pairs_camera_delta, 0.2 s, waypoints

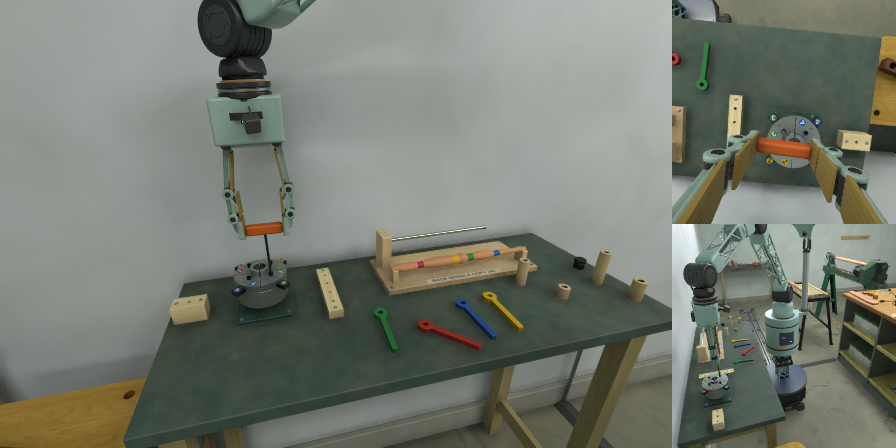R -145 0 650, 4 91 40, -99 10 -13, 73. Base. Camera 1325, -4 -92 -40

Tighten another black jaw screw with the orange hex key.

position x=+0 y=+1 z=+1 rotation rx=+0.8 ry=+18.3 rz=+8.0 grip=-9 | base forward=+0 left=+0 turn_left=+0.0
